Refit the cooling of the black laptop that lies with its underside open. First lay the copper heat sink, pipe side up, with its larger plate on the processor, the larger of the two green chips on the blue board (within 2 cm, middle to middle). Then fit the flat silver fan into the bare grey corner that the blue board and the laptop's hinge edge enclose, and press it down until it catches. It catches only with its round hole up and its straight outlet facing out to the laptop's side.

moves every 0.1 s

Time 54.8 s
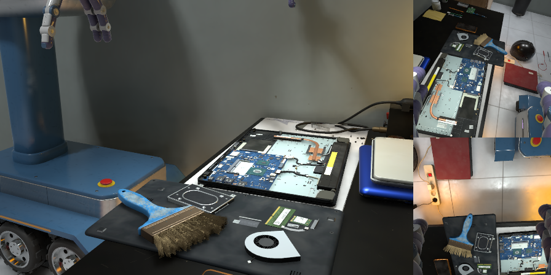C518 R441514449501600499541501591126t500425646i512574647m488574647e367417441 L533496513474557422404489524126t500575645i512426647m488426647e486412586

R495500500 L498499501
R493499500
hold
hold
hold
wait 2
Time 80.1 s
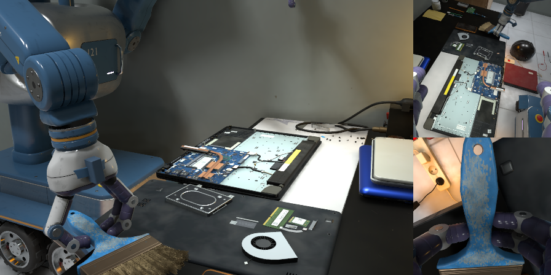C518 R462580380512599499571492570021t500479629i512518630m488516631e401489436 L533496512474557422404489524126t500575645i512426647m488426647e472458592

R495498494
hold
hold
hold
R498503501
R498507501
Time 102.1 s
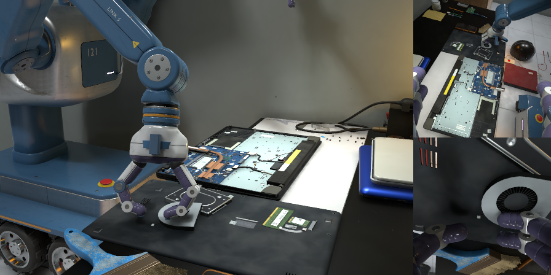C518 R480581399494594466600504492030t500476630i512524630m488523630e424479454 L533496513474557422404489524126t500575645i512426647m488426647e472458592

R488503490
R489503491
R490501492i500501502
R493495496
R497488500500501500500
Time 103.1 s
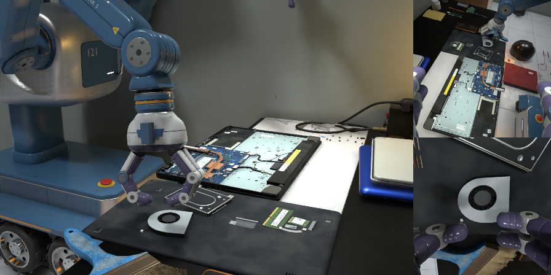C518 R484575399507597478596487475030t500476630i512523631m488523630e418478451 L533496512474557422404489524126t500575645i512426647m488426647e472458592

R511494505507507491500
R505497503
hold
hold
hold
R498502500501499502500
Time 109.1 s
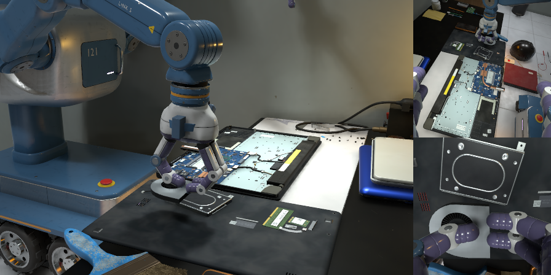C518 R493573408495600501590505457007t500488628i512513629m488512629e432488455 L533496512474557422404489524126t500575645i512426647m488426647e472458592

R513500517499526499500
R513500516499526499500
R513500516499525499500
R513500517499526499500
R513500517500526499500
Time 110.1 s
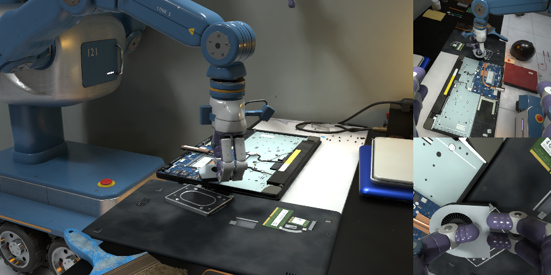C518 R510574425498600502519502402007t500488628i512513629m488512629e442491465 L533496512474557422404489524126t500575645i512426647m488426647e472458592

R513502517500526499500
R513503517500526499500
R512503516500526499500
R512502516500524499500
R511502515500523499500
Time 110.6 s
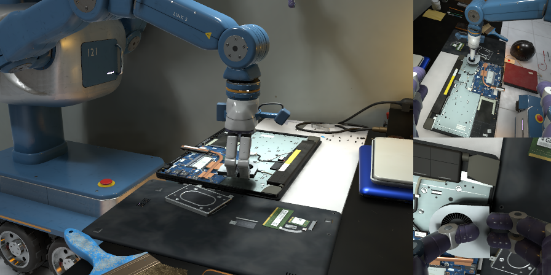C518 R518576433500600502473502404007t500488628i512513629m488512629e447495469 L533496512474557422404489524126t500575645i512426647m488426647e472458592

R507502512500517499500
R504501508501511499500
R500499505501506499500
R498499503
hold
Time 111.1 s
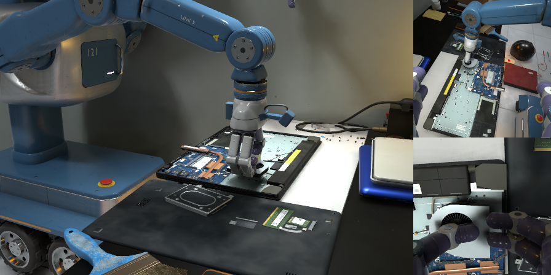C518 R521577436501600503456503410007t500488628i512513629m488512629e448496471 L533496512474557422404489524126t500575645i512426647m488426647e472458592

hold
R496504501499499500500
R495508502
R496510502
R497508502
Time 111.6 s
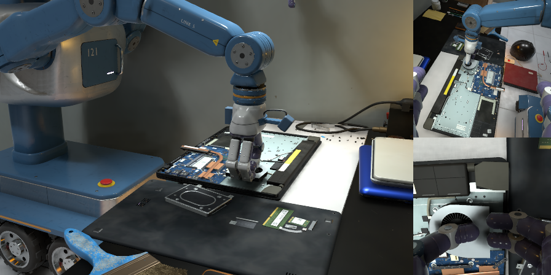C518 R521580436501600502456502410007t500488628i512513629m488512629e448497471 L533496513474557422404489524126t500575645i512426647m488426647e472458592

R497506501
R496505502
R497504501
R497503501
R497503501
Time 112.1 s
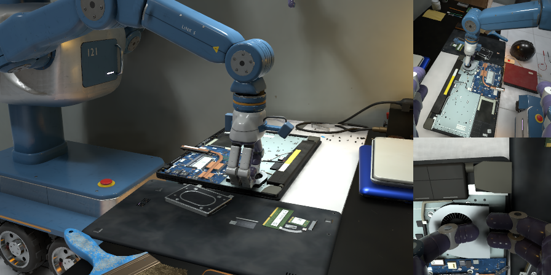C518 R521582436501600502457502410007t500488628i512512629m488512629e449498471 L533496513474557422404489524126t500575645i512426647m488426647e472458592

hold
hold
R497501501
R497500501
R497499501
R497498501
R497497501
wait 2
R497499501i500501500
R497500501t500495501i500505501m500505501
Rt500489501i500510501m500510501
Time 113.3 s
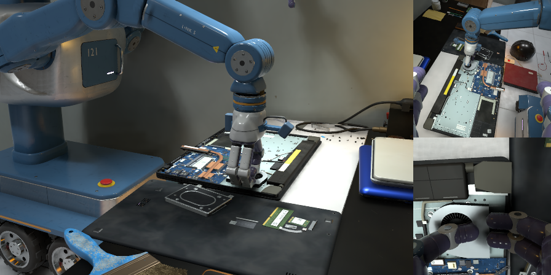C518 R521582436501600502457502410008t500488628i512513629m488512629e449498471 L533496513474557422404489524126t500575645i512426647m488426647e472458592

R497500502t500487502i500511501m500512501
Rt500487503
R497501502t500490502
Rt500492502i500501500
hold
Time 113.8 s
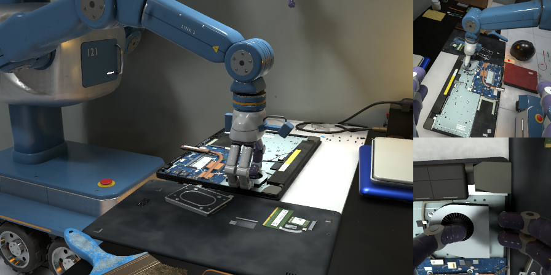C518 R521582436501600502457503410033t500474629i512524631m488524630e449498471 L533496513474557422404489524126t500575645i512426647m488426647e472458592

hold
Rt500497501
Rt500499501
hold
R497500502t500498501i500502500m500502500
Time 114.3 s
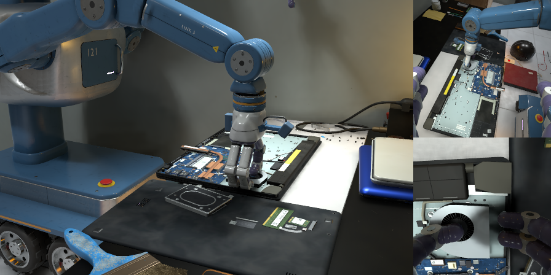C518 R521582436501600502457503410035t500472629i512524631m488524630e449498471 L533496513474557422404489524126t500575645i512426647m488426647e472458592

R496496502t500498502
R496490502i500502500
R496481502t500500501
R494475501499498499500t500502499
R488476494496489497500
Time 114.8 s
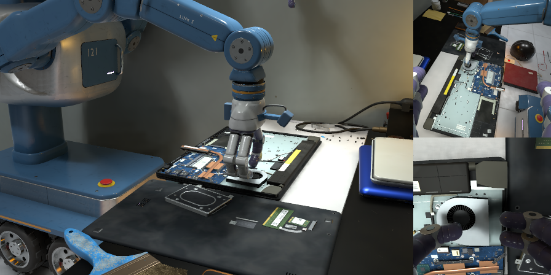C518 R520576436502600502457502410038t500471631i512526631m488526631e447494471 L533496512474557422404489524126t500575645i512426647m488426647e472458592

R481480486494479495500t500502499
R475487480491470494500
R471493476488465493500
R469496475485462494500
R469497474484461495500
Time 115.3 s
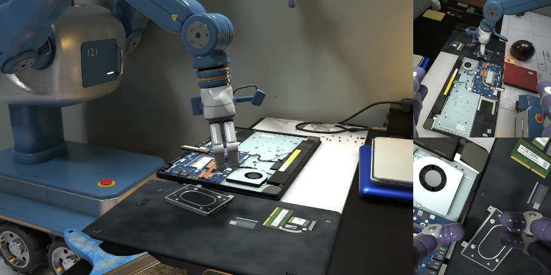C518 R508570425516598488509487401037t500472630i512526631m488526630e433476468 L533496513474557422404489524126t500575645i512426647m488426647e472458592

R469497473483462498500
R468498472482462500500
R468499472483462503500
R468500472483462505500
R467502471484462507500
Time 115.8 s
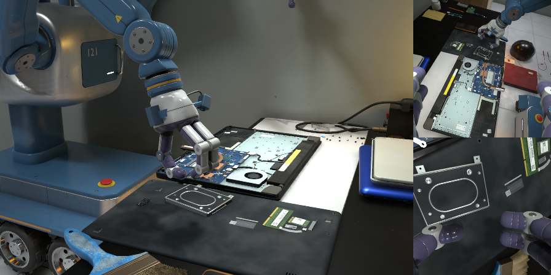C518 R493570410529593476569462439036t500473630i512526631m488526630e413470456 L533496513474557422404489524126t500575645i512426647m488426647e472458592

R466503471485463509500
R466504470486463512500
R466504470487463513500
R466506470488462515500
R466506470490462515500
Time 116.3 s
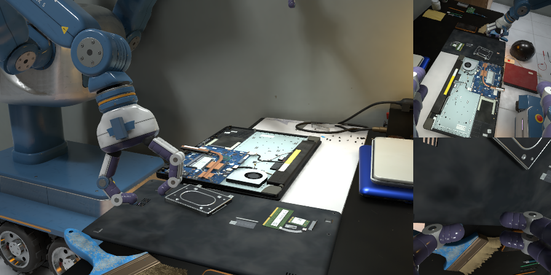C518 R477572395530592474595471507036t500473630i512526631m488526630e396476443 L533496512474557422404489524126t500575645i512426647m488426647e472458592

R466507471491463516500
R468507473492465515500
R472506477494470513500
R477504482496476510500
R483502488497483507500
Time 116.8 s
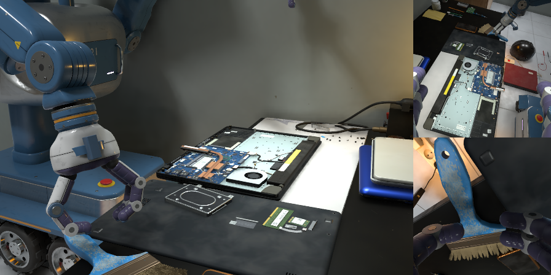C518 R464576382523595479578495563036t500473630i512526631m488526630e388484436 L533496512474557422404489524126t500575645i512426647m488426647e472458592

R489500493498490505500
R493500497499495503500
hold
R496499501
hold
hold
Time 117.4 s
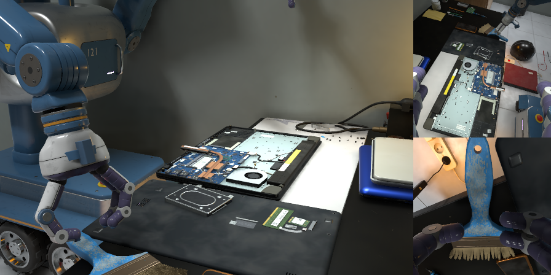C518 R461577379521596479571500570036t500473630i512526631m488526630e388485436 L533496513474557422404489524126t500575645i512426647m488426647e472458592

hold
R497503500503500501500
R498508499506500503500
R499514497510500505500
R501517497512499506500
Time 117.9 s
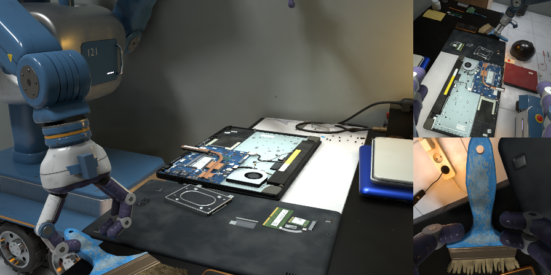C518 R461581378515598490571496570036t500473630i512526631m488526630e394487435 L533496513474557422404489524126t500575645i512426647m488426647e472458592

R501517499510499504500
R501514500506500502500
R499509500
R499506501
R498503501
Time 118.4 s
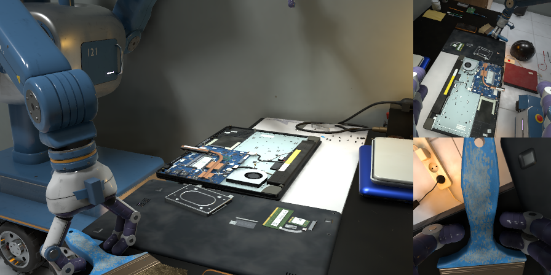C518 R462587378512599497571493570036t500473629i512526631m488526630e404494435 L533496513474557422404489524126t500575645i512426647m488426647e472458592

hold
hold
R498501502t500503501i500495500m500495500
R498499502
Rt500503501i500495500m500495500
R497499501t500503501i500495500m500495500
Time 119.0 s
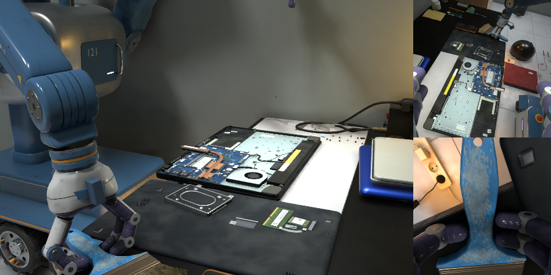C518 R463587378512599497571493570028t500476629i512521630m488521631e404493435 L533496513474557422404489524126t500575645i512426647m488426647e472458592

Ri500495500m500495500
Rt500503500i500495500m500495500
Rt500498500i500495500m500501500
Rt500502499i500498499m500498499
Rt500508496i500494496m500493496
Rt500514493i500491494m500488494
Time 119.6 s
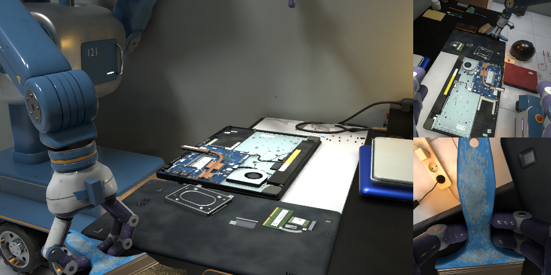C518 R462587378512599497571493570023t500478628i512517630m488518630e404493435 L533496512474557422404489524126t500575645i512426647m488426647e472458592

R497498502t500514493i500489494m500488494
R498492502t500515493i500488494m500487494
R499485503
R501479508m500487494
R503478516
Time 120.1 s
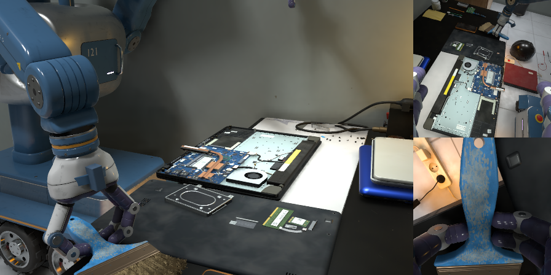C518 R463581380513599497571493570022t500478629i512517630m488518631e403491436 L533496512474557422404489524126t500575645i512426647m488426647e472458592

R508485527
R513495536
R515502541
R515502541
R513501538
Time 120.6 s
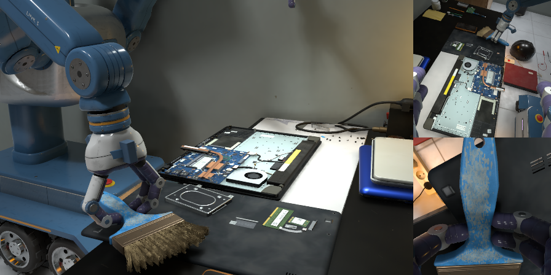C518 R471580398512599497571494570022t500478629i512517630m488518631e403482441 L533496512474557422404489524126t500575645i512426647m488426647e472458592

R512501535
R509501527
R506500518
R501499509
R499499503
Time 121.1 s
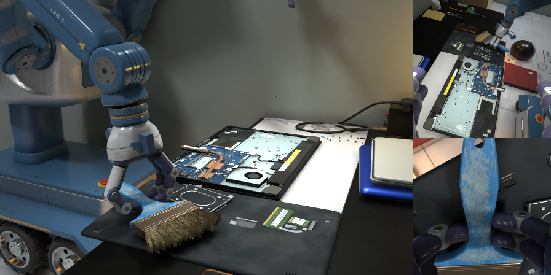C518 R475581408512599497571493570022t500478629i512517630m488518631e407478446 L533496512474557422404489524126t500575645i512426647m488426647e472458592

R498499501
hold
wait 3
R497497501
hold
hold
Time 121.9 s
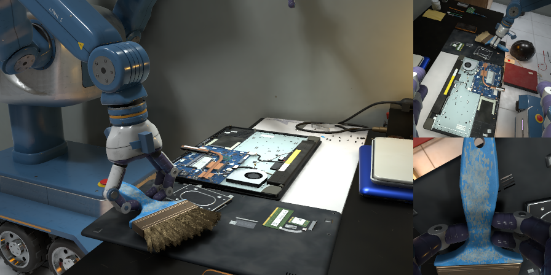C518 R475581408512599497571493570022t500478629i512517630m488518631e407477445 L533496512474557422404489524126t500575645i512426647m488426647e472458592

hold
R498504500
R498509500
R498510501
R498507501
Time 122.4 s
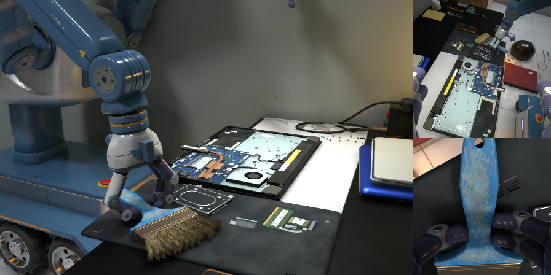C518 R475584408512599497571493570022t500478629i512517630m488518631e408479445 L533496512474557422404489524126t500575645i512426647m488426647e472458592

R498503501
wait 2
Rt500508497i500494498m500493497
Rt500501500i500499500m500499500
Rt500498500i500502500m500502500
Rt500496500i500504500m500505500
Rt500492501i500509499m500509499
Rt500492502i500509500m500508500
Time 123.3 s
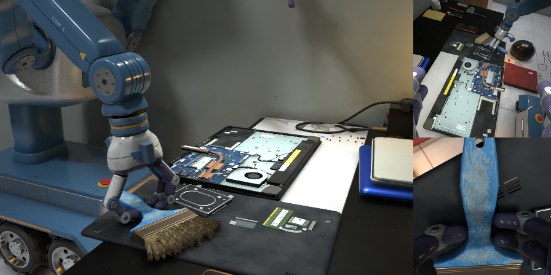C518 R475585408512599497571493570030t500475629i512521630m488522631e408479445 L533496513474557422404489524126t500575645i512426647m488426647e472458592

Rt500493502i500506500m500505500
R497499500i500502500
Rt500496501
hold
R498499501t500493502i500505501m500506501
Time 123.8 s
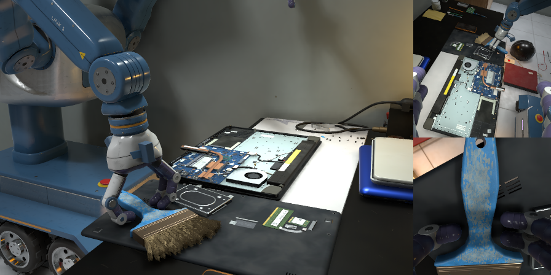C518 R475585408512599497571493570040t500469630i512527630m488527631e408479445 L533496513474557422404489524126t500575645i512426647m488426647e472458592

R498493501t500488511i500517516m500517516
R498484501t500467516i500527516m500526516
R498475501t500465512m500521511
R499470504501502499500t500471504i500514503m500512503
R503469518503510497500t500496500i500505500
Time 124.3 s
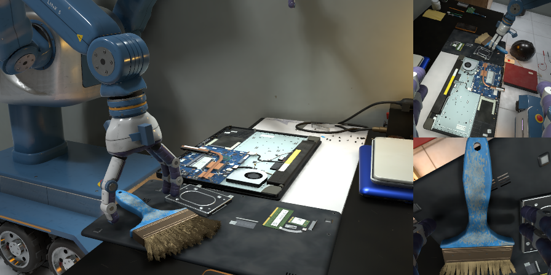C518 R475576409513599497572492569104t500432646i512554647m488554647e405475446 L533496512474557422404489524126t500575645i512426647m488426647e472458592

R506474533506518495500t500506500i500502500m500502500
R509482543509524494500t500512500
R510488546511526494500
R510491547511526494500
R510493548512527495500
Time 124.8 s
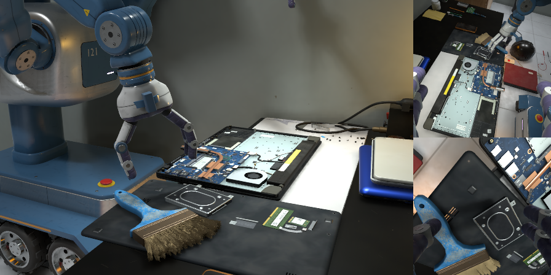C518 R481567430523597504591477534096t500442645i512556646m488556647e402466455 L533496512474557422404489524126t500575645i512426647m488426647e472458592

R511496549513527495500
R511499548514526495500
R510501547514526495500
R510502546514525496500
R510503542514522497500
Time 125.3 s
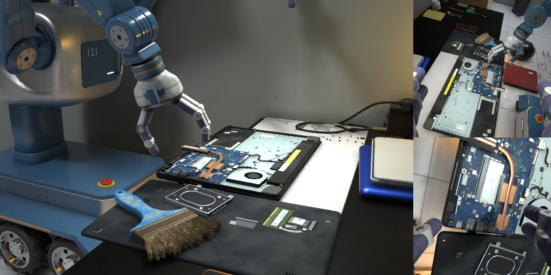C518 R487566455534593513593469483096t500443645i512556646m488556647e407458468 L533496513474557422404489524126t500575645i512426647m488426647e472458592

R509504538514520497500
R507503529511515497500
R504502520507510498500
R502501510504505499500
R500500503502502499500
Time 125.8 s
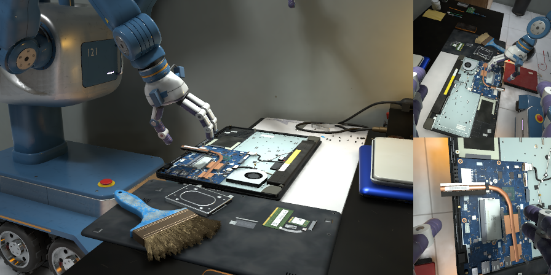C518 R491568468540590518585471456096t500443645i512556646m488556647e413456478 L533496513474557422404489524126t500575645i512426647m488426647e472458592

hold
hold
R500506500500500498500
R500513499500500497500
R501519499501500495500
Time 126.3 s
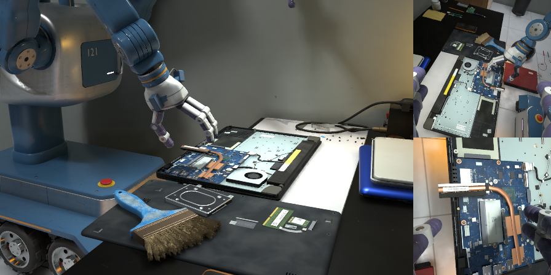C518 R491571468542589518584469455096t500443645i512556646m488556647e414457476 L533496513474557422404489524126t500575645i512426647m488426647e472458592

R501520499500500495500
R503515497500501496500
R506508496
R508502496500500499500
R508500497
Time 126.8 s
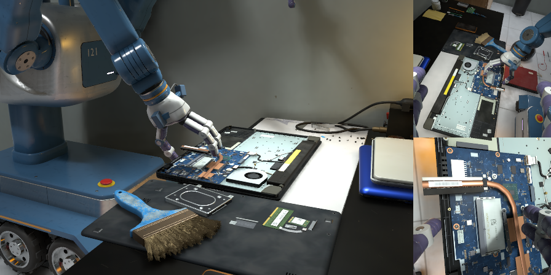C518 R494578467547586519582465455097t500442645i512556646m488556647e418461471 L533496512474557422404489524126t500575645i512426647m488426647e472458592

R511499496
R515499494t500504501
R517499493t500509502
R517499492t500511502
R517500492t500513502
